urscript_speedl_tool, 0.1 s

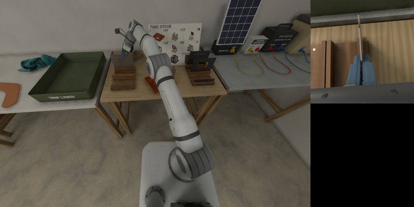R -254 435 739, -60 80 -5, -8 0 100, 2. Base. Camera 564, 0 81 58, 100 0 0

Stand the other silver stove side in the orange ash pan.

speedl(in_tool([0.032, 0.000, -0.042, 0.00, 0.00, 0.00]), a=5)
rq_move(255)
set_base([0.000, 0.000, 0.00])
